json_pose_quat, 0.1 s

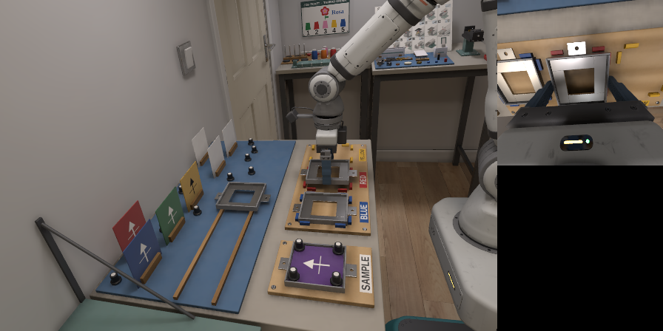R 421 -108 44, 1 0 -100, -5 -100 0, 104. Base. Camera 403 676 506, 25 -84 -48, -97 -21 -13
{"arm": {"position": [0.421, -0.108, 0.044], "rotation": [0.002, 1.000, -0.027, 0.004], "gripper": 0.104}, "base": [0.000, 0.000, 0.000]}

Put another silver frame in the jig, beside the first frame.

{"arm": {"position": [0.421, -0.108, 0.034], "rotation": [-0.002, 1.000, -0.027, 0.003], "gripper": 0.097}}
